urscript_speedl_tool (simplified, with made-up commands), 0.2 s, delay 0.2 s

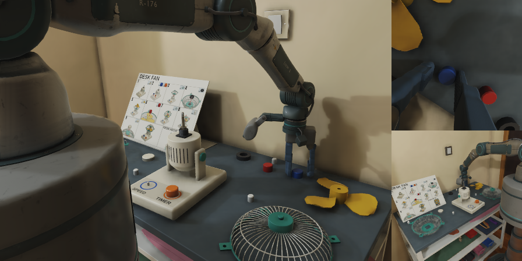R 283 448 859, -1 100 0, -95 0 31, 46. Base. Camera 464, -1 33 94, 100 4 0

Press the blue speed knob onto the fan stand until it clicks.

speedl(in_tool([-0.001, 0.001, -0.002, 0.00, 0.01, 0.00]), a=5)
rq_move(255)
set_base([0.000, 0.000, 0.00])
